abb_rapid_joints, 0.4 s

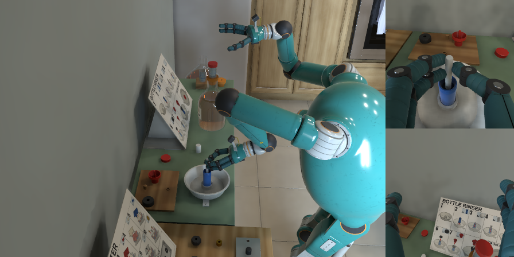R joints 67 49 2 130 52 -75 110, 522 -137 491, 83 55 -7, 55 -82 16, 126, tips 0 -75 146, 12 74 147, -12 74 147. L joints 121 33 -132 136 -141 106 74, 457 201 128, 84 40 -37, 42 -91 -3, 5, tips 0 11 145, 12 -12 146, -12 -11 147. Torso joints 453. Base. Camera -62 1506 1269, 34 -75 -57, -91 -40 -1
T_ROB_R: MoveAbsJ [66.7,48.6,2.4,129.7,52.3,-75.1,109.8], vmax, fine, tool0;
T_ROB_R: g_MoveTo 126.1;
T_ROB_R: Set_thumb [0.0,-74.9,145.6];
T_ROB_R: Set_index [11.5,73.6,146.7];
T_ROB_R: Set_middle [-11.5,73.6,146.7];
T_ROB_L: MoveAbsJ [121.1,33.3,-131.6,135.8,-140.7,106.4,74.1], vmax, fine, tool0;
T_ROB_L: g_MoveTo 5.2;
T_ROB_L: Set_thumb [0.0,10.6,145.4];
T_ROB_L: Set_index [11.5,-12.0,146.4];
T_ROB_L: Set_middle [-11.5,-11.3,147.0];
Set_torso [453.4];
Set_base [0.0,0.0,0.0];

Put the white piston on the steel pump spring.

T_ROB_L: MoveAbsJ [121.2,33.3,-131.6,135.8,-140.7,106.4,74.1], vmax, fine, tool0;
T_ROB_L: g_MoveTo 3.6;
T_ROB_L: Set_thumb [0.0,10.8,145.5];
